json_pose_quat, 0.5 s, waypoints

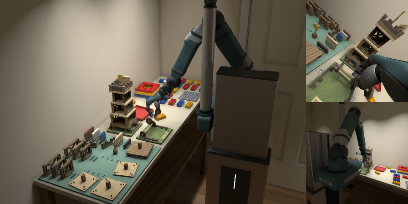R 38 477 113, -4 -2 -100, 4 100 -2, 4, tips 15 38 124, 21 56 125, 5 57 125. Base. Camera -1350 -122 931, 82 36 -44, 38 -92 -3
{"arm": {"position": [0.038, 0.477, 0.113], "rotation": [0.017, -0.019, -1.000, 0.010], "gripper": 0.004, "thumb": [0.015, 0.038, 0.124], "index": [0.021, 0.056, 0.125], "middle": [0.005, 0.057, 0.125]}, "base": [0.000, 0.000, 0.000]}

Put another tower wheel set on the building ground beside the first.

{"arm": {"position": [0.019, 0.437, 0.061], "rotation": [0.029, -0.029, -0.995, 0.088], "gripper": 0.000, "thumb": [0.017, 0.046, 0.122], "index": [0.020, 0.051, 0.123], "middle": [0.004, 0.053, 0.123]}}
